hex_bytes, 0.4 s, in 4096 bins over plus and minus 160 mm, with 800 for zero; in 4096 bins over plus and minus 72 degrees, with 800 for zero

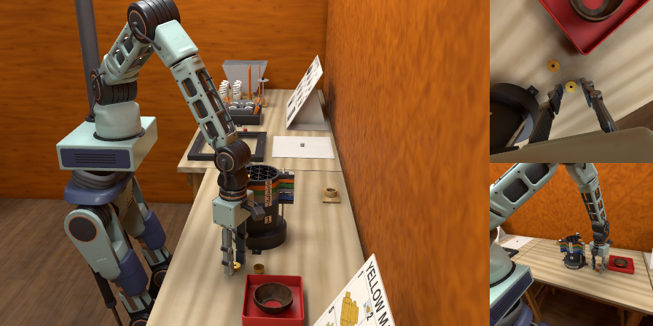R -31 690 1002, 0 100 0, -51 0 -86, 44. Base. Camera 718, 0 39 92, 100 1 0

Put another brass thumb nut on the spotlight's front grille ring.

800800800800800800E5C800800800
